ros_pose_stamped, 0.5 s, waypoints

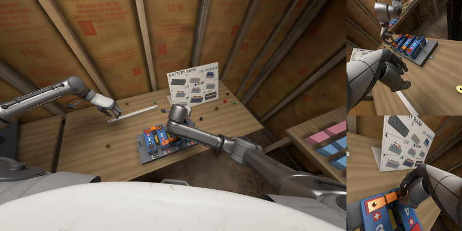R 548 -13 125, 0 0 -100, 91 -40 0, 29, tips 15 28 134, 26 72 135, 6 73 135, -11 45 64. L 485 401 193, 0 0 -100, -3 100 0, 28, tips 15 -28 135, 26 -73 135, 6 -72 135, -11 -43 71. Base. Head 5 55. Camera 127 10 761, 57 5 -82, 9 -100 0
right_pose: {position: {x: 0.5479, y: -0.0130, z: 0.1247}, orientation: {x: 0.838, y: 0.546, z: 0.000, w: 0.001}}
right_gripper: {position: 0.0285}
right_thumb: {thumb_x: 0.0149, thumb_y: 0.0281, thumb_z: 0.1338}
right_index: {index_x: 0.0260, index_y: 0.0722, index_z: 0.1351}
right_middle: {middle_x: 0.0059, middle_y: 0.0734, middle_z: 0.1354}
right_ring: {ring_x: -0.0115, ring_y: 0.0454, ring_z: 0.0643}
left_pose: {position: {x: 0.4852, y: 0.4011, z: 0.1931}, orientation: {x: 0.015, y: -1.000, z: 0.001, w: 0.001}}
left_gripper: {position: 0.0283}
left_thumb: {thumb_x: 0.0148, thumb_y: -0.0282, thumb_z: 0.1347}
left_index: {index_x: 0.0255, index_y: -0.0731, index_z: 0.1353}
left_middle: {middle_x: 0.0064, middle_y: -0.0723, middle_z: 0.1348}
left_ring: {ring_x: -0.0107, ring_y: -0.0434, ring_z: 0.0712}
base: {forward: 0.0000, left: 0.0000, turn_left: 0.000}
head: {pan: 0.093, tilt: 0.961}

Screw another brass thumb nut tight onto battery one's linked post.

right_pose: {position: {x: 0.5485, y: -0.0126, z: 0.1247}, orientation: {x: 0.691, y: 0.723, z: 0.001, w: -0.002}}
right_gripper: {position: 0.0283}
right_thumb: {thumb_x: 0.0145, thumb_y: 0.0284, thumb_z: 0.1337}
right_index: {index_x: 0.0260, index_y: 0.0728, index_z: 0.1352}
right_middle: {middle_x: 0.0064, middle_y: 0.0733, middle_z: 0.1354}
right_ring: {ring_x: -0.0105, ring_y: 0.0437, ring_z: 0.0710}
left_pose: {position: {x: 0.4854, y: 0.4014, z: 0.1930}, orientation: {x: 0.015, y: -1.000, z: 0.001, w: 0.001}}
left_gripper: {position: 0.0288}
left_thumb: {thumb_x: 0.0150, thumb_y: -0.0282, thumb_z: 0.1342}
left_middle: {middle_x: 0.0063, middle_y: -0.0723, middle_z: 0.1348}
left_ring: {ring_x: -0.0107, ring_y: -0.0434, ring_z: 0.0708}
base: {forward: -0.0001, left: 0.0001, turn_left: 0.000}
head: {pan: 0.095, tilt: 0.961}
